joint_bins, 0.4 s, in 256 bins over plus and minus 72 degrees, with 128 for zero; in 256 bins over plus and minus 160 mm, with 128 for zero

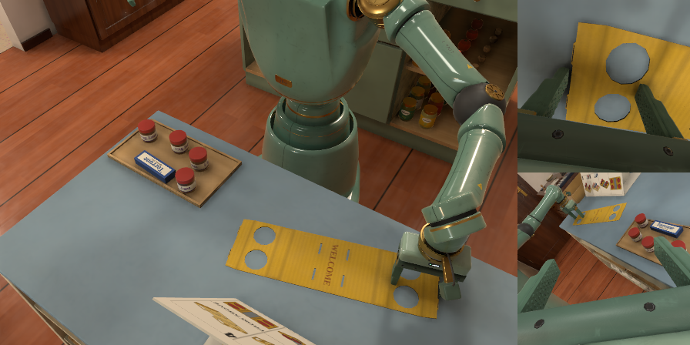R joints 10 65 41 142 -80 75 -14, 372 -224 1094, 41 85 -34, 78 -52 -36, 110. L joints 56 66 -34 67 108 -113 -129, 505 584 793, 1 -2 -100, 39 -92 3, 78. Torso joints 209. Base. Camera 994 639 1568, -50 -45 -74, -64 77 -4

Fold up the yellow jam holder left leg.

128 128 127 128 128 127 128 255 127 127 128 127 127 130 127 161 128 128 128 128
